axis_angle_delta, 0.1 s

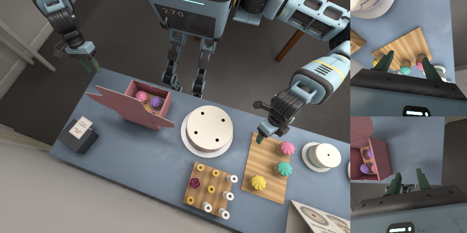R 428 -318 172, 25 24 -94, 12 -97 -22, 40. L 461 473 124, 19 20 -96, -73 68 -1, 76. Base. Camera 732 191 819, -31 -13 -94, -33 94 -2

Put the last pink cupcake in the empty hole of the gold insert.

left position: -0.3 5.2 -0.6; rotation: -0.01 0.15 0.99 6.8
base: 0.0 0.0 0.0
